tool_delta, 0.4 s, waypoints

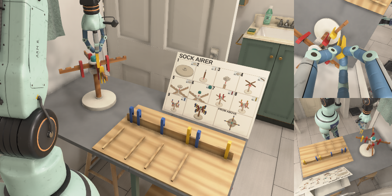R -208 376 933, 0 100 3, -68 2 -73, 6, tips 0 -12 147, 7 4 145, -10 7 147. Base. Camera 1540, 0 55 83, 100 0 0

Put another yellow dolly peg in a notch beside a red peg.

R372534519500497480494t500513493i493497497m512484490 B500500500
